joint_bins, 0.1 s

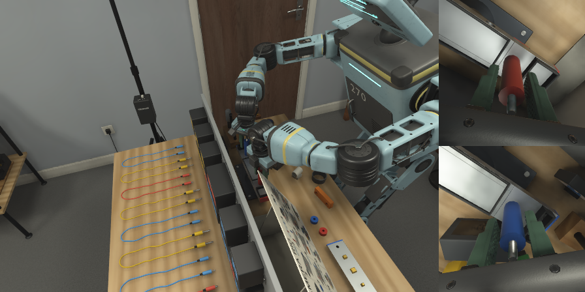R joints 103 24 -94 85 -97 82 14, 535 -112 126, 0 0 -100, 73 -69 0, 33. L joints 106 16 -98 79 87 -80 84, 536 57 126, 0 0 -100, -35 94 0, 33. Torso joints 449. Base. Camera 790 719 937, -12 -73 -68, -96 25 -9

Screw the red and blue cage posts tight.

128 128 128 128 128 128 128 77 128 128 128 128 128 128 128 77 128 128 128 128
